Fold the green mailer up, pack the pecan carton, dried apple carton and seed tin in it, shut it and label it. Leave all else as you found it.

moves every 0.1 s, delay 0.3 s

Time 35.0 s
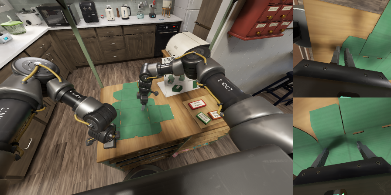C550 R491651360486599498515500401090e552552337 L455649296498599517483483597015e414549308 E489549

L532500494484493498495
L532499494484493498500
L530500495485494497500
L518506499491496498500
L506513502
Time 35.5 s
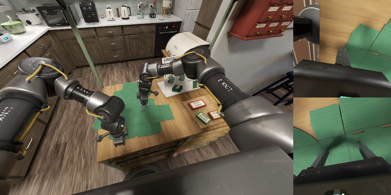C550 R491651360486599498515500401090e552552337 L467649294499600496475503597000e419550309 E489549

L500510504
L499504505
L499503505
L499502505500500499500
L499501504502499493500e478502496
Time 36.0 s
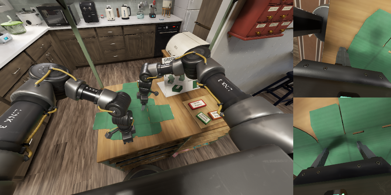C550 R492651360486599498515500401090e552552337 L475651294502598483469517594000e421554310 E489549

L500500503505497487500e461506491
L500499502507496483500
L500498502507496482500
L500498503506497482500
L501499503506498483500
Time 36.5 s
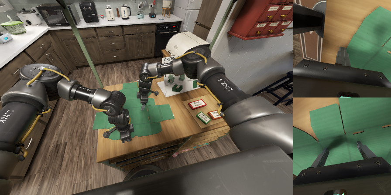C550 R491650361486599498515500401090e552551337 L475650295512598485470518594000e413554308 E489549

L500499503504504489500e470509483
L499500503502511494500
L499501503501515497500
L499500502501515498500
L500493504503510502500
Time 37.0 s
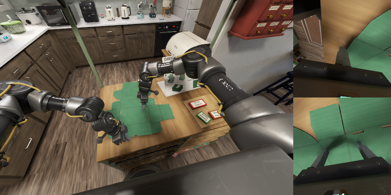C550 R492650361487599498515500401090e553551337 L476649296541591494474518595000e391563299 E489549

L501487506505504507500
L501484509507501512500
L501484511508499514500
L501487512507498513500
L500491511506498511500
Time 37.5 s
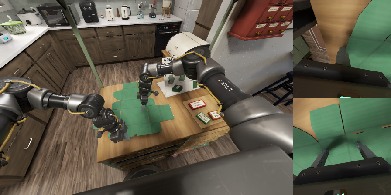C550 R492651361487599498515500401090e553552337 L475647296538592488494515599000e393559300 E489549

L500493510506498510500e525479508
L500493511505498510500
L499492516502497512500
L498492522500496514500
L496494529500497510500
